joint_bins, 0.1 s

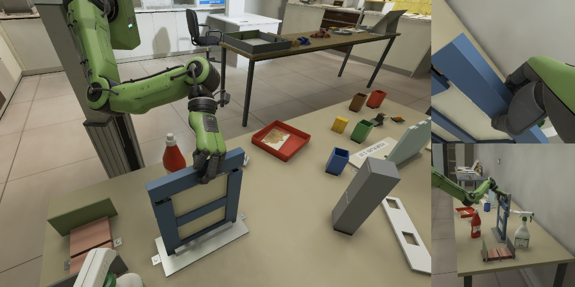R joints 27 47 82 -97 33, 477 -600 1166, -30 -25 -92, 52 -85 6, 17, tips 15 29 125, 24 61 126, 6 62 125, -10 43 55. Torso joints 905. Base. Camera 527 -920 1517, -4 78 -63, 100 7 1

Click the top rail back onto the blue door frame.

128 127 127 129 128 6 128 128 128 128 128 128 128 128 128 128 128 128 128 128 128 128
